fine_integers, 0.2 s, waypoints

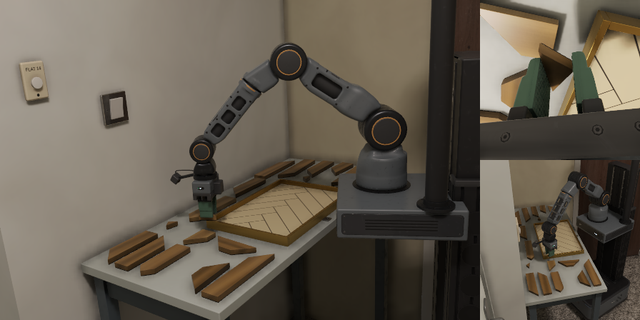R 552 79 75, 0 0 -100, -2 -100 0, 26. Base. Camera 145 1382 602, 22 -94 -27, -98 -21 -7
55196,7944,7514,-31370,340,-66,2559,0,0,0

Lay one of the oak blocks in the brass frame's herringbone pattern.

50353,7502,7512,-31289,2957,46,1553,-1,0,1
